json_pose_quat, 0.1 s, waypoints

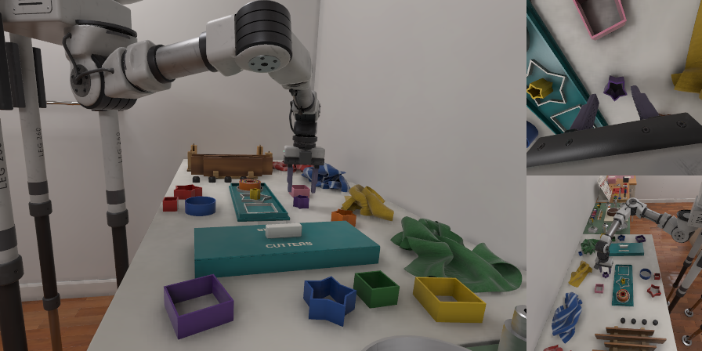R 638 291 57, 0 0 -100, 98 22 0, 57. Base. Camera 716 -566 272, -22 95 -21, 97 23 4
{"arm": {"position": [0.638, 0.291, 0.057], "rotation": [0.001, -0.626, -0.780, 0.000], "gripper": 0.057}, "base": [0.000, 0.000, 0.000]}

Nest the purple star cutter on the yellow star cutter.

{"arm": {"position": [0.638, 0.291, 0.042], "rotation": [0.010, -0.622, -0.783, -0.007]}}
